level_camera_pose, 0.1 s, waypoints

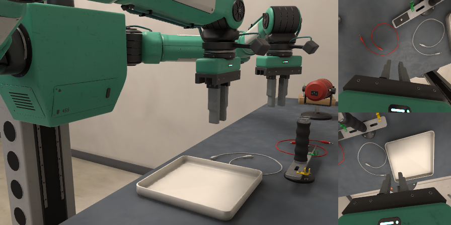R 100 145 628, 0 100 1, -59 0 -81, 22. L 284 149 808, 0 100 0, -94 0 -33, 22. Base. Camera 274, 0 21 98, 100 1 0
R525536407500600501441500419022 L571537452500600500406500467022 B500500500

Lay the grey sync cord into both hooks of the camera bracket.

R527539408500600501422500437022 L569540448500600500405500467022 B501500500
